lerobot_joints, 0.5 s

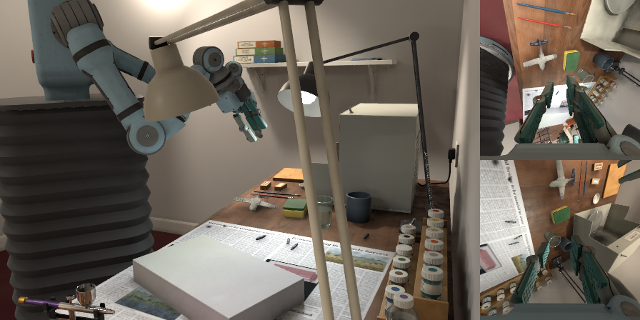R joints 20 11 123 20 -107 64, 462 -213 286, 57 15 -81, 63 56 54, 39. L joints 55 -8 46 25 -90 -119, 555 25 235, 10 -51 -85, 77 -50 39, 23. Torso joints 442. Camera 23 -1297 462, 34 92 -22, 94 -35 -3
{"right_j1.pos": 20.3, "right_j2.pos": 10.8, "right_j3.pos": 123.1, "right_j4.pos": 19.7, "right_j5.pos": -106.8, "right_j6.pos": 64.3, "right_grip.pos": 32, "left_j1.pos": 54.7, "left_j2.pos": -8.2, "left_j3.pos": 45.7, "left_j4.pos": 25.0, "left_j5.pos": -90.4, "left_j6.pos": -118.9, "left_grip.pos": 19, "t1.pos": 441.6}

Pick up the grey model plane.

{"right_j1.pos": 20.9, "right_j2.pos": 11.0, "right_j3.pos": 123.6, "right_j4.pos": 20.1, "right_j5.pos": -107.8, "right_j6.pos": 64.7, "right_grip.pos": 32, "left_j1.pos": 54.9, "left_j2.pos": -8.3, "left_j3.pos": 46.4, "left_j4.pos": 25.0, "left_j5.pos": -91.2, "left_j6.pos": -118.4, "left_grip.pos": 19, "t1.pos": 388.6}
